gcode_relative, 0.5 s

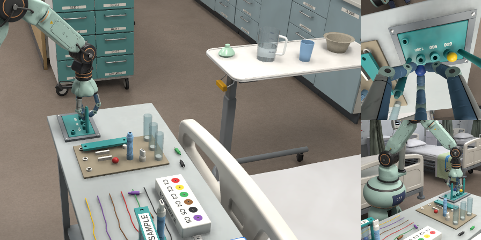R 457 114 74, 1 0 -100, 77 64 1, 18, tips 0 -18 146, 15 9 145, -14 8 145. Base. Camera -128 -1489 1018, 46 74 -49, 86 -51 5

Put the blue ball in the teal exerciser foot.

G91 G1 X-0.5 Y0.9 Z-15.4 A0.0 B0.0 C0.0 S3.7
